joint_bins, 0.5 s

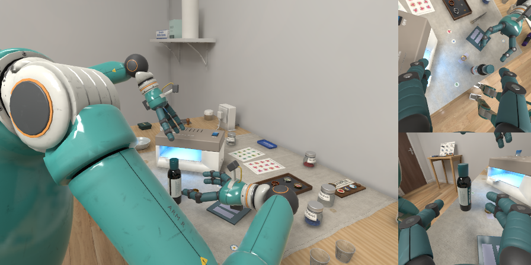R joints 5 40 17 94 121 -84 4, 368 -297 854, 25 95 -17, 97 -26 -1, 80, tips 0 -49 146, 12 48 147, -12 48 147. L joints 90 20 -54 84 -100 74 -85, 470 -177 962, 2 -54 -84, -95 -27 15, 126, tips 0 75 145, 12 -74 147, -12 -74 147. Torso joints 452. Base. Camera -203 -515 1226, 88 34 -33, 36 -93 1

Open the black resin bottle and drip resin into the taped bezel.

129 126 126 125 126 128 125 161 128 128 128 128 128 128 128 128 128 130 121 124 121 127 127 127 255 128 128 128 128 128 128 128 128 128 128 128 128 128
